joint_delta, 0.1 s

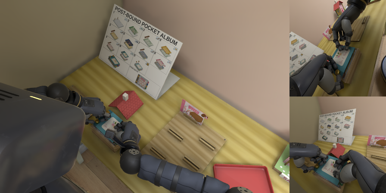R joints 47 24 -97 114 -9 -60 133, 406 102 89, 8 70 -71, 100 -9 1, 8, tips 15 35 124, 23 58 126, 6 59 125, -10 40 66, -21 39 60. L joints 14 57 -39 119 56 -52 -7, 415 196 69, -1 0 -100, -64 77 0, 11, tips 17 -28 106, 17 -66 108, 7 -43 74, -10 -40 66, -22 -39 60. Torso joints 767. Base. Camera 61 -177 896, 54 26 -80, 45 -89 2

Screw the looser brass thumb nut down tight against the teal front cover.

R498499499495503502501502t500500500i500500499m499504502r500500500l500500500 L475491518520428487593501t500500500i500500500m500500500r500500500l500500500 B500500500
